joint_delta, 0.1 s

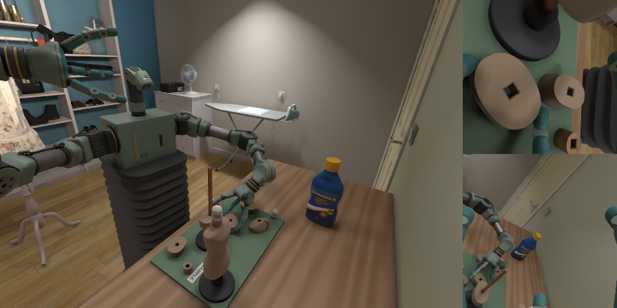R joints 98 54 -28 89 -73 91 -141, 411 -232 615, 22 97 -7, 96 -20 20, 142, tips 0 -82 147, 71 41 147, -71 41 147. L joints 79 35 -89 78 -75 83 -115, 508 75 55, -29 -67 -68, -42 -55 72, 107, tips 0 84 146, 68 -38 145, -21 -10 146. Torso joints 453. Base. Camera 990 -461 647, -60 69 -40, 75 66 3

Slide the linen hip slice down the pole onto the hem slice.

Rt500500500 L521513508526503497541486t500500500i490504503m509498498 B500500500
